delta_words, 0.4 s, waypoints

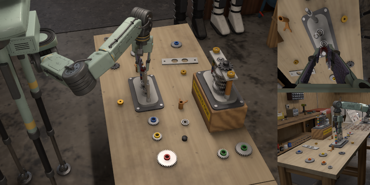R -18 915 1169, 0 100 0, -99 0 15, 22. Base. Camera 1054, -3 68 74, 100 4 0

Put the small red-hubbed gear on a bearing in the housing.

R down 57 tipaway 0 close 10 B500500500
